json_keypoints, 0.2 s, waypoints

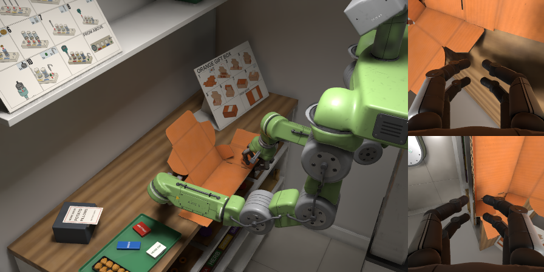R 393 -159 960, 33 -28 -90, 94 -1 35, 23, tips 19 -20 147, 18 20 147, -18 20 147, -18 -20 147. L 618 74 913, 33 -67 -67, 0 71 -71, 19, tips 19 17 146, 18 -17 146, -18 -17 147, -18 17 147. Base. Camera -57 1054 1961, 40 -72 -57, -88 -48 0
{"right": {"points": [353.3, -126.0, 1068.4, 373.0, -159.0, 952.7, 413.5, -159.3, 967.7], "thumb": [18.5, -19.6, 146.5], "index": [18.4, 19.6, 146.6], "middle": [-18.4, 20.1, 146.6], "ring": [-18.4, -20.1, 146.5]}, "left": {"points": [578.2, 154.0, 993.4, 618.1, 87.8, 899.6, 618.2, 60.5, 926.8], "thumb": [18.6, 17.3, 146.3], "index": [18.4, -17.2, 146.4], "middle": [-18.4, -17.3, 146.6], "ring": [-18.4, 16.6, 146.8]}, "base": [0.0, 0.0, 0.000]}

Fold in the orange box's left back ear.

{"right": {"points": [361.0, -128.1, 1038.8, 379.6, -161.2, 922.9, 420.5, -161.1, 937.6], "thumb": [18.4, -19.9, 146.4], "index": [18.4, 19.5, 146.7], "middle": [-18.4, 20.0, 146.7]}, "left": {"points": [587.4, 151.9, 981.7, 628.0, 83.8, 890.3, 628.1, 61.6, 912.2], "thumb": [18.6, 13.4, 146.2], "index": [18.4, -12.4, 146.4], "middle": [-18.4, -12.4, 146.6], "ring": [-18.4, 11.7, 146.8]}, "base": [0.3, 0.2, 0.000]}
